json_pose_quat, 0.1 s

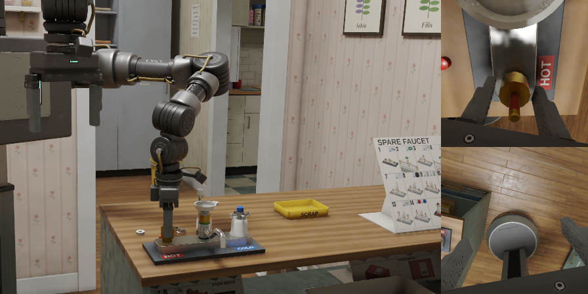R 599 -157 397, 0 0 -100, 0 -100 0, 110. L 454 238 69, 0 0 -100, 74 -67 0, 46. Base. Camera 1433 -717 550, -64 75 -19, 76 65 4
{"right": {"position": [0.599, -0.157, 0.397], "rotation": [0.000, -1.000, 0.000, 0.000], "gripper": 0.110}, "left": {"position": [0.454, 0.238, 0.069], "rotation": [0.001, 0.915, 0.405, 0.000], "gripper": 0.046}, "base": [0.000, 0.000, 0.000]}

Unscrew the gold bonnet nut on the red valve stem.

{"left": {"position": [0.454, 0.238, 0.070], "gripper": 0.023}}
